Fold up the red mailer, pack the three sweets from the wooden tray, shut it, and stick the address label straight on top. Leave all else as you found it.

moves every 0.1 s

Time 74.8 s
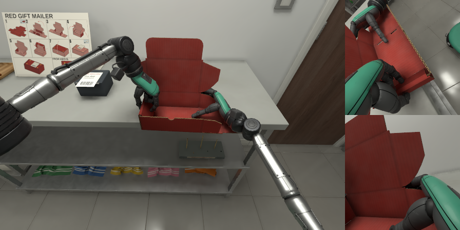C544 R523602374416541536514453587096t518488623i521601625m504601626r487601622l472601604e577599254 L474597362471596500404471501008t516463623i515425625m507456571r490460563l479461556e421549296 E500538

R501512498t471482486 Lt500495499i501508499m500500499
R500521496503497493500t472484487 L500501501500500498500t500494498i501509499r500499499l500499499
R499533494504496488500t473484488 L500500500500500496500t500492498i501509499m500500499
R498536493504496487500t471483488 L499500500500500494500t501490497i501509499m500500499
R495532495t465480487 L499500501499500493500t502488496i501509498m500500499r499500499
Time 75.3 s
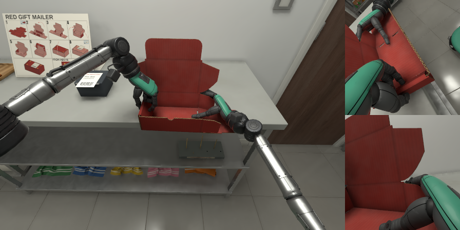C544 R524605373418546534508450587087t533499625i521602625m504601626r487601622l472601604e577599255 L474597362477597501403477501005t514463623i516430625m507456569r490459562l479460556e419550295 E500538

Rt460476487 L499501503499500495500t502485495i501510498m500500499l500500499
Rt459474487i499499501 Lt503484495i501511498m500500499r500500499
Rt458473486 Lt503484494i501512497m500500499r500500499
Rt456473486i499498501 Lt503483494i501514497m500500499
Lt503481492i502515496m500500499r500499499
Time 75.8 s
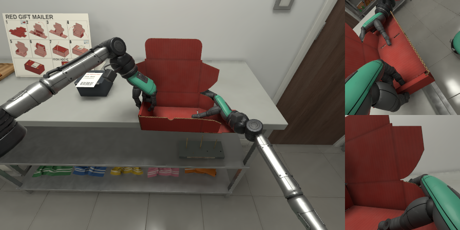C544 R524606373418547533507451587086t534500625i520602626m504601626r487601622l472601604e578599255 L474597362481598501402481501003t515461623i515431625m507456568r490459560l478460555e418551295 E500538

Rt457473486i500498500 Lt503480492i502516496m500500499l500500499
L501503503500500505500
Rt454474486 L502504503500500510500t504478491i502518495m500499499r500500499
Rt455475486 L503504503500500512500t504477490m500499498l501499499
Ri501501500 L502505504499500512500t504475489i502519494r500500498
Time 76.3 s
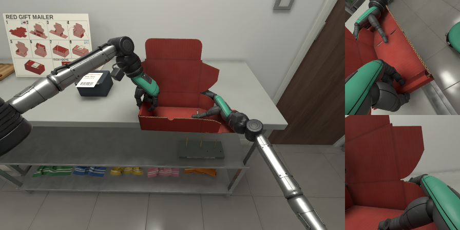C544 R524606373418547533507451587084t534501625i520600625m504601626r487601622l472601604e578599256 L474597363469595501405469501004t515463624i516432624m507455566r490458559l479459553e420549296 E500538

Rt458474487 L501506504499500510500t504473487i502519494
Rt455475487 L500506504499500507500t504471486i502520494m500500499l500500499
Rt457475487 L499506504500500502500t504471487i503520494r500499499
Rt458475488 L498505504500500499500t505470486i504521494
L497504504499499497500t505469485i503522493m500500499
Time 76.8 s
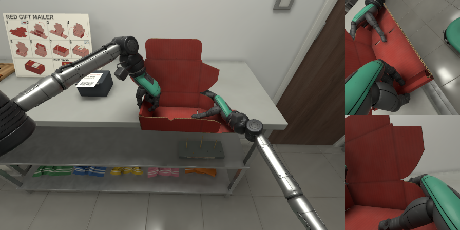C544 R524606373418547532507451587084t534502625i521601625m504601626r487601622l472601604e578599256 L474597363467594502406467502005t515463624i516432624m507455565r490457557l478459552e422548297 E500538

Rt459475488 L497504504499499497500t505467483i503523493
L498503503499500496500t505466483i503524492m500500499r499500499l500499499
Rt459476489 L498503504499500495500t506466482i504525491
Rt460476489 L498503504499500495500
L498502503500499495500
